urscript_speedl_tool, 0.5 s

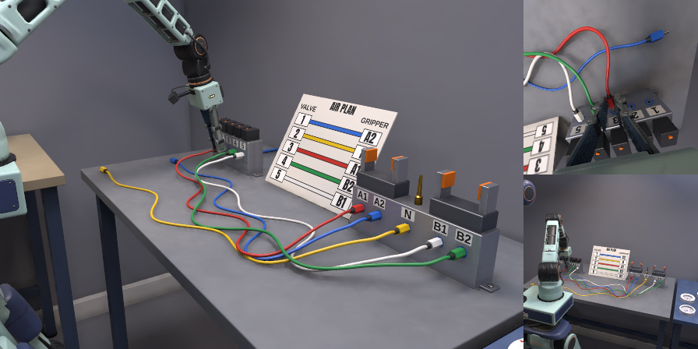R -125 351 1353, 21 97 14, -53 0 85, 15. Base. Camera 422, 0 31 95, 100 0 0

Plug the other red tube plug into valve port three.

speedl(in_tool([-0.013, -0.001, 0.004, 0.00, 0.00, 0.00]), a=5)
rq_move(254)
set_base([0.000, 0.000, 0.000])
